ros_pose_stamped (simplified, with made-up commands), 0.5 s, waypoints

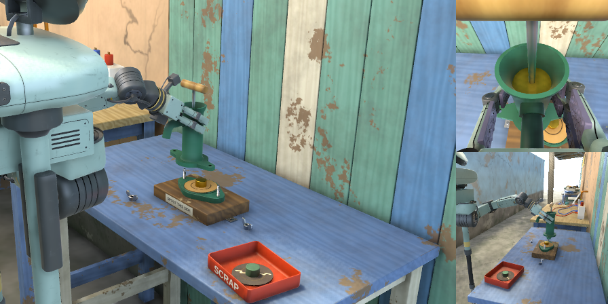R 720 240 223, 85 5 -53, 6 -100 0, 57. Base. Camera -288 -1020 727, 63 70 -34, 75 -66 4
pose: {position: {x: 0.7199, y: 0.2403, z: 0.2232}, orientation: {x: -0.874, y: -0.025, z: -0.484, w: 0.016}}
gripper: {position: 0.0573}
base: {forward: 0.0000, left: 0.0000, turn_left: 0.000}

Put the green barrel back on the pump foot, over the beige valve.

pose: {position: {x: 0.7074, y: 0.1853, z: 0.2188}, orientation: {x: -0.874, y: -0.001, z: -0.485, w: -0.002}}
gripper: {position: 0.0476}
base: {forward: 0.0000, left: -0.0001, turn_left: 0.000}
